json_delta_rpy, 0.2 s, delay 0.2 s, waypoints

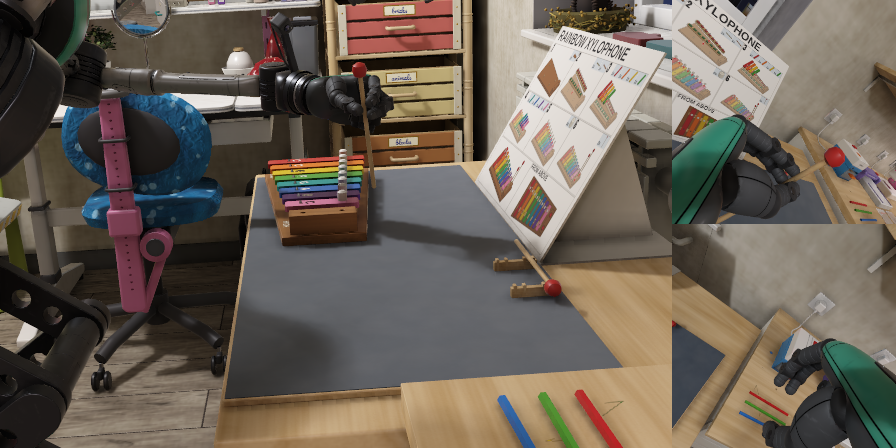R 505 -261 378, 0 1 -100, 100 0 0, 36, tips 15 21 124, 24 73 125, 6 72 125, -10 40 66, -21 39 60. L 514 232 202, 9 -98 -15, -99 -9 -7, 2, tips 15 -37 125, 23 -54 126, 6 -55 126, -10 -41 59, -22 -40 53. Camera 434 -938 403, 3 96 -29, 100 -4 -5

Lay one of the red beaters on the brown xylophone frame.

{"right": {"position": {"x": 0.1, "y": 0.3, "z": -0.1}, "rotation": {"roll": -0.3, "pitch": 0.0, "yaw": -0.4}, "thumb": {"thumb_x": 0.0, "thumb_y": 0.5, "thumb_z": 0.2}, "index": {"index_x": 0.0, "index_y": -0.7, "index_z": 0.1}, "middle": {"middle_x": 0.0, "middle_y": -0.3, "middle_z": 0.2}, "ring": {"ring_x": 0.0, "ring_y": 0.0, "ring_z": -0.4}, "little": {"little_x": 0.6, "little_y": -0.3, "little_z": -0.8}}, "left": {"position": {"x": -33.1, "y": 41.7, "z": -26.0}, "rotation": {"roll": -9.2, "pitch": 4.2, "yaw": 4.5}, "grip": 0.00, "thumb": {"thumb_x": 0.1, "thumb_y": -6.5, "thumb_z": -2.5}, "index": {"index_x": -0.3, "index_y": 3.1, "index_z": -1.6}, "middle": {"middle_x": 0.4, "middle_y": 3.5, "middle_z": -2.0}, "ring": {"ring_x": -0.1, "ring_y": 0.6, "ring_z": 0.7}, "little": {"little_x": 0.2, "little_y": 0.0, "little_z": -0.1}}}
